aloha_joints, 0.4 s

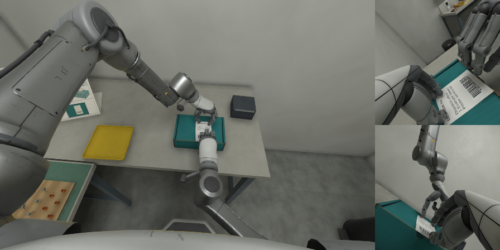R joints -5 13 -52 107 -73 -55 80, 492 -44 109, 70 -2 -72, 72 -2 70, 18, tips 16 33 134, 24 67 136, 7 68 135, -11 68 131. L joints 95 21 -138 82 37 19 53, 612 -49 91, 0 0 -100, 3 100 0, 31, tips 15 -27 134, 25 -74 135, 7 -75 135, -11 -43 71. Torso joints 820. Base. Head 3 53. Camera 127 4 710, 59 3 -80, 6 -100 0
[1.665, 0.375, -2.402, 1.432, 0.654, 0.338, 0.926, 0.30, 0.015, -0.027, 0.134, 0.025, -0.074, 0.135, 0.007, -0.075, 0.135, -0.011, -0.043, 0.071, -0.090, 0.225, -0.906, 1.860, -1.271, -0.952, 1.391, 0.17, 0.016, 0.033, 0.134, 0.024, 0.067, 0.136, 0.007, 0.068, 0.135, -0.011, 0.068, 0.131, 0.820, 0.000, 0.000, 0.000, 0.058, 0.931]

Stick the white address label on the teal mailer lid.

[1.657, 0.371, -2.405, 1.423, 0.655, 0.341, 0.925, 0.34, 0.014, -0.025, 0.135, 0.025, -0.075, 0.135, 0.006, -0.079, 0.137, -0.011, -0.043, 0.071, -0.066, 0.240, -0.920, 1.799, -1.303, -0.895, 1.465, 0.17, 0.016, 0.034, 0.134, 0.024, 0.067, 0.136, 0.007, 0.068, 0.135, -0.011, 0.068, 0.131, 0.819, 0.000, 0.000, 0.000, 0.060, 0.931]
